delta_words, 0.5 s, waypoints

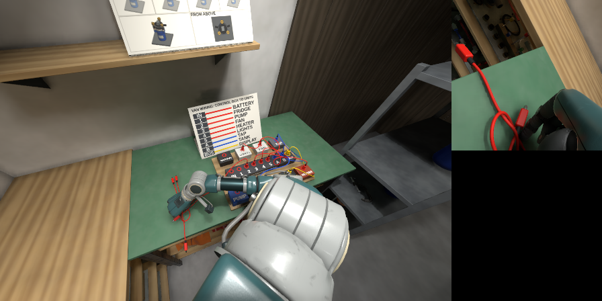R -207 706 243, -16 96 21, -77 1 -64, 7, tips 14 30 125, 16 62 125, 7 44 74, -10 40 66, -21 39 59. Base. Head -54 49. Camera 1521, 0 76 65, 100 0 0

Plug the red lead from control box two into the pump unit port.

R right 4 up 2 near 5 tipnear 1 close 1t501502499i499501500m500500500r500500500l500500500 B500500500
